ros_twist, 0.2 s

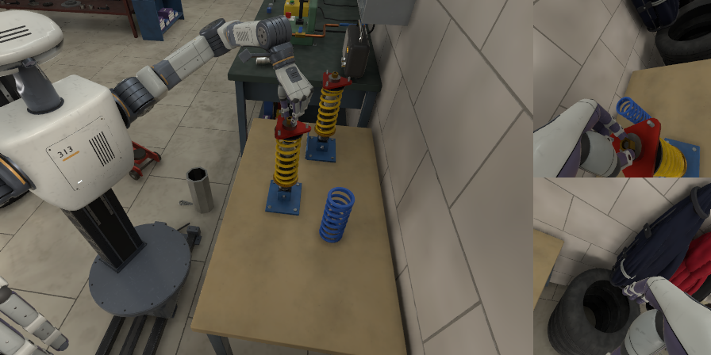R 547 -302 494, 0 0 -100, 100 0 0, 96, tips 15 -12 123, 21 106 124, 4 106 125, -13 107 122, -28 104 102. L 540 370 353, 0 1 -100, -92 40 0, 5, tips 15 -32 124, 15 -60 126, 7 -44 66, -10 -40 58, -21 -40 53. Base. Camera 838 -257 840, -35 59 -73, 86 52 0

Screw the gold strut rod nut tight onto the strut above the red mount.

right_twist: {linear: {x: 0.000, y: 0.000, z: 0.000}, angular: {x: 0.00, y: 0.00, z: 0.00}}
right_gripper: {position: 0.096}
right_thumb: {thumb_x: 0.000, thumb_y: 0.000, thumb_z: 0.000}
right_index: {index_x: 0.000, index_y: 0.000, index_z: 0.000}
right_middle: {middle_x: 0.000, middle_y: 0.000, middle_z: 0.000}
right_ring: {ring_x: 0.000, ring_y: 0.000, ring_z: 0.000}
right_little: {little_x: 0.000, little_y: 0.000, little_z: 0.000}
left_twist: {linear: {x: 0.000, y: -0.001, z: 0.004}, angular: {x: 0.00, y: 0.03, z: -1.97}}
left_gripper: {position: 0.000}
left_thumb: {thumb_x: 0.000, thumb_y: 0.000, thumb_z: 0.000}
left_index: {index_x: 0.000, index_y: 0.000, index_z: 0.000}
left_middle: {middle_x: 0.000, middle_y: 0.000, middle_z: -0.007}
left_ring: {ring_x: 0.004, ring_y: -0.001, ring_z: -0.005}
left_little: {little_x: -0.001, little_y: -0.002, little_z: -0.005}
cmd_vel: {linear: {x: 0.000, y: 0.000}, angular: {z: 0.00}}
